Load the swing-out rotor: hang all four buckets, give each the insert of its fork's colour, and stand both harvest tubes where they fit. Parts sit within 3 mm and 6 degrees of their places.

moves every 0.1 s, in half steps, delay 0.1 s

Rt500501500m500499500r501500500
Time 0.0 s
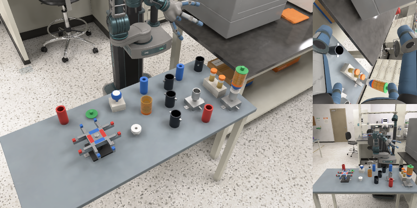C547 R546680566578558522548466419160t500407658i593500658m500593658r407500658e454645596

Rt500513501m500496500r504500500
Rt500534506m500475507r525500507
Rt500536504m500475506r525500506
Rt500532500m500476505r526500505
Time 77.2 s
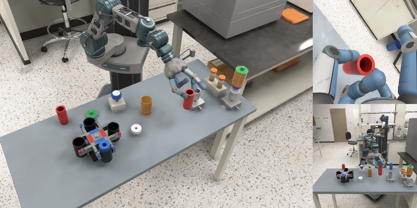C547 R540705461556564447431500428039t500472657i593500658m500530658r523500599e450654540

R398488464502512501500
R397494466502514501500
R395496465500514500500
R397498466500512500500
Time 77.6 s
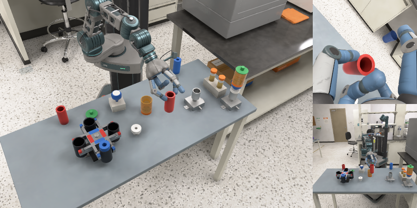C547 R518703454550564442424500435039t500472657i593500658m500530658r523500599e438651543

R398500464500512500500e456502507
R398502464502512501500
R397502466502512501500
R398502464500510500500
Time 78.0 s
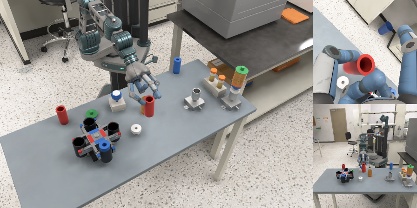C547 R496703446545564438419501441039t500472657i593500658m500530658r523500599e428650545

R398504464499510502500
R402506465500510500500
R409506469500508500500
R418508472500506500500
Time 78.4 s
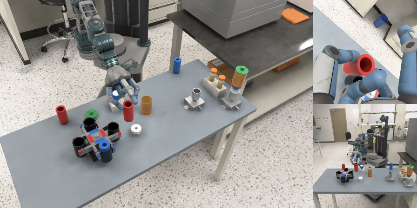C547 R475705438540564435415500447039t500472657i593500658m500530658r523500599e420650546

R431512478500504500500
R450516484
R466516488500502500500
R483510493
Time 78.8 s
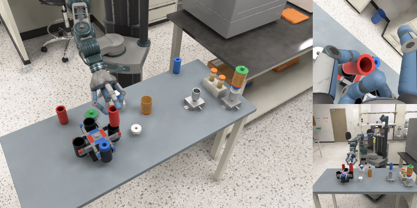C547 R462707434539564434414500450039t500472657i593500658m500530658r523500599e415651544

hold
hold
hold
hold
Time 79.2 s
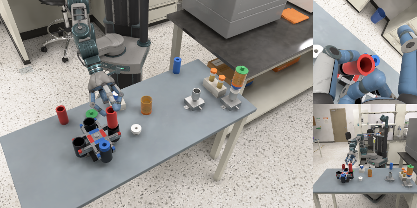C547 R460708433538564434413500450039t500472657i593500658m500530658r523500599e415651544

hold
R502500501
hold
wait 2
R499506502
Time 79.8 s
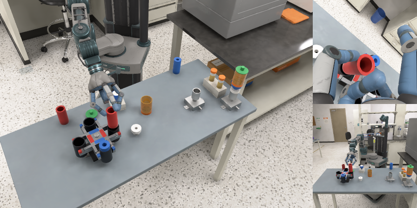C547 R461708433538564434413500450039t500472657i593500658m500530658r523500599e415651544

R501512503499500502500
R501516503
R502514501
R500512500
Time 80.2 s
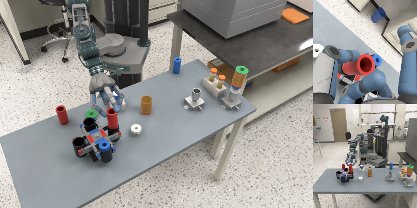C547 R461711434538565434413499450039t500472657i593500658m500530658r523500599e415652544

R500510500
hold
hold
Rt500490500m500508500
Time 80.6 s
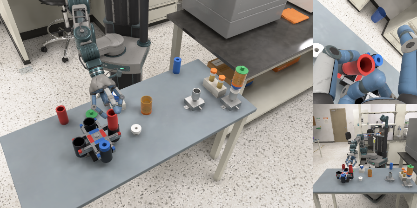C547 R461712434538564434413499450038t500472657i593500658m500530658r523500599e415652543

Rt500483499m500513500
Rt500478498m500513499
Rt500495500m500506500
R500500500t500505501m500498500
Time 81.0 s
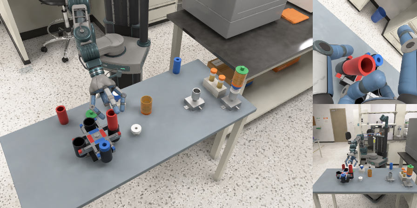C547 R461712434538565434413499450069t500453656i593500658m500541657r523500599e415652543

Rt500509502m500496501
Rt500506501m500496500
hold
hold
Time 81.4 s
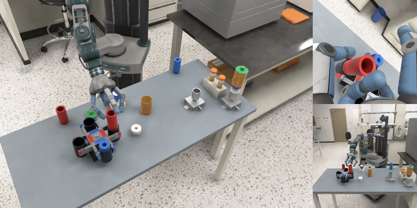C547 R461713434538565434413499450057t500462657i593500658m500538658r523500599e415652543

hold
hold
hold
hold
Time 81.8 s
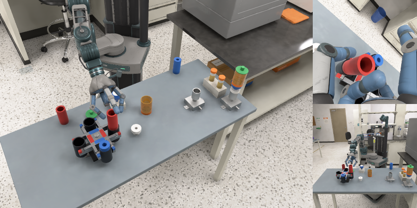C547 R461712434538565434413499450055t500463657i593500658m500537657r523500599e415652543

hold
hold
hold
R504490491
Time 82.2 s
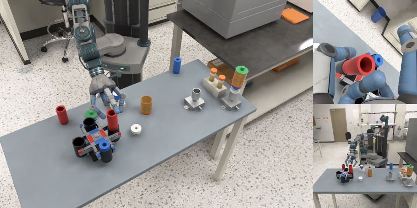C547 R461712434538565434413499450055t500463657i593500658m500537657r523500599e415652543

R510480482
R516478472
R519482465
R522490462501498498500
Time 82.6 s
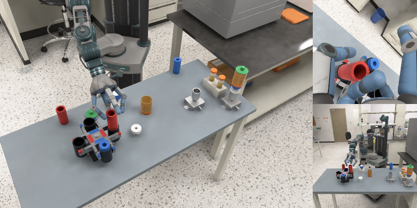C547 R463709429538565434413499450055t500463657i593500658m500537657r523500599e417652541

R523496460
R519504465
R516512472
R509518484
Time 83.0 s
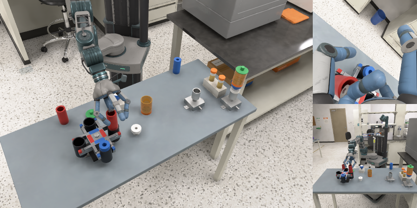C547 R468709422539565435414500449055t500463657i593500658m500537657r523500599e420656533

R503524493e499514493
R501528498
R500528500
R501542498
